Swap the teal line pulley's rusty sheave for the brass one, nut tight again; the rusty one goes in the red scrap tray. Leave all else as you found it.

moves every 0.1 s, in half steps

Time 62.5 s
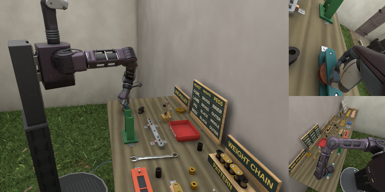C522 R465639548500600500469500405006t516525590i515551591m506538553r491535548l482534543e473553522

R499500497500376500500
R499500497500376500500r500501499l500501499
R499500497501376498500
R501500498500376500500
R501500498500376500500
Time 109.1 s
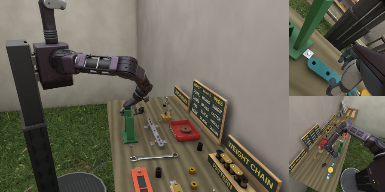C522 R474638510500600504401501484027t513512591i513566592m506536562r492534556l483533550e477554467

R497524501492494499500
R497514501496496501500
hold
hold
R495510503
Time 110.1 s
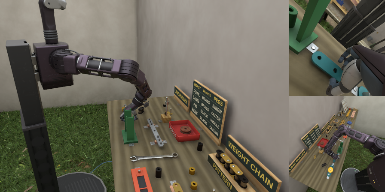C522 R473646510499600500402499481027t513512591i513566592m506536562r492534556l483533550e477559473

hold
R497504501
hold
Rt501511500i501488500
Rt502513500
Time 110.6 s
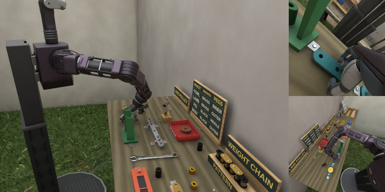C522 R473648510500600500402500481025t513513591i513565592m506536562r492534556l483533550e477560473

Ri501489499
Rt500501500i500499499
Rt499500498i501494497m499500499r500500499
Rt499506496i502489494m500500497r500500497l500500498
Rt501510495i503486493
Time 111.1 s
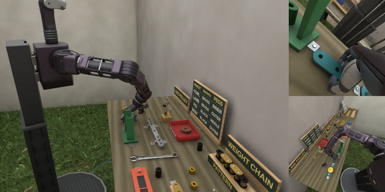C522 R473648510500600500402500481017t513517591i514557591m505536561r492534555l483533549e477560473

Rt501511496i502488495m500500497l500500498
R497492501t502514495i503486495m500500497r500500498l500500498
R497484501i502486495r500500498
R498470499m500500497r500500498l500500498
R498454499i501485493r500500498
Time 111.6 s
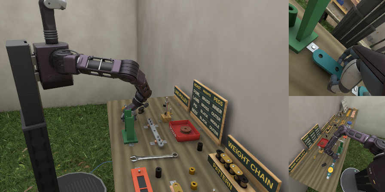C522 R473646510500600500402500481016t514519591i515557592m505536557r492534551l482533546e477559472

R496444511
R491446529t501512495m500500498r500500498l500501498
R487460548e507478532
R485478567500498500500
R482494576m500501498r499501498l500501499
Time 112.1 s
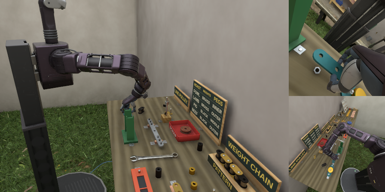C522 R472635518500600500402500480016t514519591i514557592m505536554r492534549l482534544e478553476

R481502580
R481502578
R483500579
R481500578501498498500
R481500578r500501499
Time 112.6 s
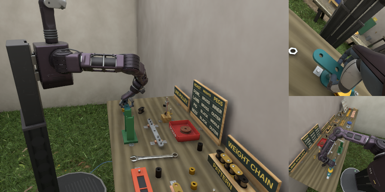C522 R468636537500600500402500479016t514519591i514557592m505537553r491535548l482535543e479556492

R482500570
R485500554
R491498535
R495498515
hold
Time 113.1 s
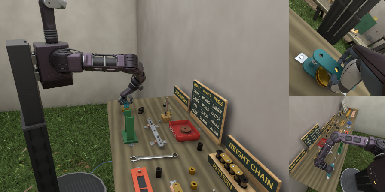C522 R465636549500600500402500479016t514519591i514557592m505537553r491535547l482535543e477558502

hold
hold
hold
R497506501499496502500
R497514503501496504500
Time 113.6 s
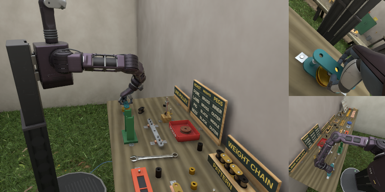C522 R465637549499600500403499477016t514519591i514557592m505537553r491535547l482535543e477558502

R495518503501496504500
R497516501
R497514501
R497516501
R497514501t499512496r500501500
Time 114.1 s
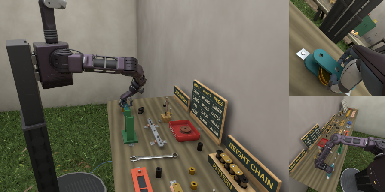C522 R465642549498600500403498476016t515519591i514557592m505537553r491535547l482535543e476562504

R497512501
R497508501
hold
hold
Rt499509497i502488495
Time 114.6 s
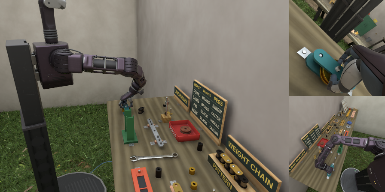C522 R465643549498600501403498477016t514519591i514557592m505537553r491536547l482535543e476563504

Rt500503499i501496499
Rt500499500i500501500
Rt500496500i500503500
Rt499494501i499504500
Rt498493500i499507500m500499504r500498502l500499503
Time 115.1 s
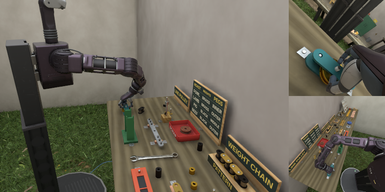C522 R465643549498600501403498476021t514516591i514561591m505537553r491536547l482535543e476563505

Ri499507500m500498506r500497503
R498502499t498495500i499506500m500498506r500499504l500498504
R498500499m500500505r500500503l500500503
R498488499t501500500i500498500m500501504r500500505l501499504
R499472497t501506499i501492498m500501502r500500503l501500502
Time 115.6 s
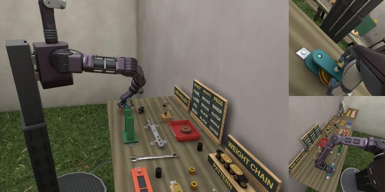C522 R465642549498600501403498476027t513512591i513566591m505536561r492534553l482533549e476563504

R503458484500492500500t501512498i502487496m500501498r500500499l501500499
R504458468500484500500t501514497i502486495m500500497
R509472444501474498500t501501501i500499502m500500502r500500502l500499501e509466471
R512488428499466497500
R515496419499462497500t500495502i499504504e507468466
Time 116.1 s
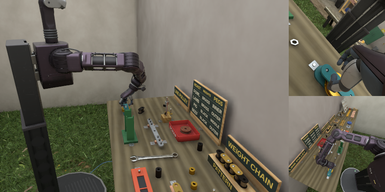C522 R468635538499600501409499459015t514519590i514558591m505536562r492534555l482532550e478555498

R516498417498460499500t500502499i501496499m500500499r500501500l500501500
R516498417498460499500t500501500i500501500m499500500r500500501l500501500
R515500419498460499500t500501500e502478461
R515502421499462497500m500500501r500499501l500500501
R514504429501464498500
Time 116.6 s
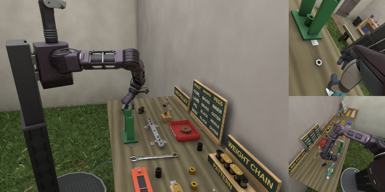C522 R472635518500600500427500432015t514520590i514559591m505536562r492534556l482533550e479549488

R511516447500474500500
R507530466498484499500
R501538484
R499534496
R497522501
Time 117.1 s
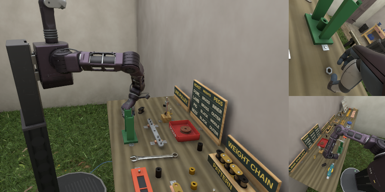C522 R474642511500600500434500425015t514520590i514559591m505536562r492533556l482533550e479553485

hold
hold
hold
R497508495
R499518491
R497524491
